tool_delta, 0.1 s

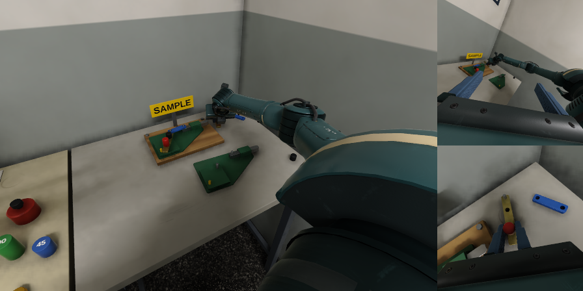R -2 482 760, -9 77 63, 99 2 12, 21. L -297 185 137, 62 7 79, 77 -24 -59, 110. Base. Camera 1366, 0 64 77, 100 0 0

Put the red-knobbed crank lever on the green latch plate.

R501500497500500500480 L500500500
